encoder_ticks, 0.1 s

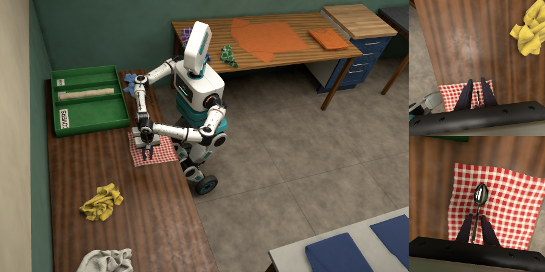R joints 86 -10 -87 60 85 -91 -5, 473 106 17, 0 0 -100, -97 25 0, 26. L joints 107 43 -98 79 102 -97 -68, 531 280 138, 0 0 -100, 97 -25 0, 24. Torso joints 265. Base. Camera 1013 1286 1606, -44 -51 -74, -84 54 12
3030,1937,1056,2735,3016,1010,1988,26,3270,2540,936,2950,3206,949,1271,24,265,0,0,2048

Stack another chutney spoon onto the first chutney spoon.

3036,1940,1061,2741,3019,1003,1990,26,3270,2540,935,2951,3206,949,1271,24,265,0,0,2048
